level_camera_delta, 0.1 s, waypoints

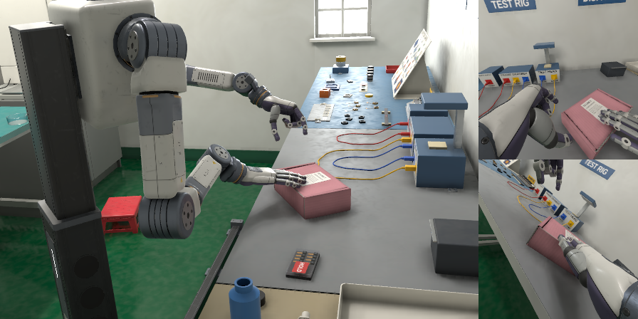R 51 641 1363, 29 95 13, 90 -32 29, 31, tips 55 104 74, 26 144 96, 4 156 99, -18 146 96, -40 123 85. L 127 504 1535, 14 81 -57, -99 17 -1, 47, tips 15 -4 124, 15 -89 126, 6 -44 74, -10 -40 66, -22 -39 60. Base. Camera 657, -2 35 94, 100 6 0

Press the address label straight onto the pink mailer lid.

R494474494499500501499t500500500i500499501m500497505r500498503l500501499 L501500500501499501499t500499500i500500500m500500500r500500500l500500500 B500500500
